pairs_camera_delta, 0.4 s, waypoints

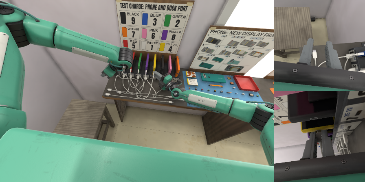R 130 -122 769, -60 -64 47, 0 59 81, 11. L -188 -104 637, -65 19 74, 38 -75 53, 25. Base. Camera 630, 0 -59 -81

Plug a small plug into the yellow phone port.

R: position x=+5 y=-13 z=+8 rotation rx=+0.1 ry=+0.4 rz=+0.6 grip=-11 | L: position x=+0 y=+0 z=+1
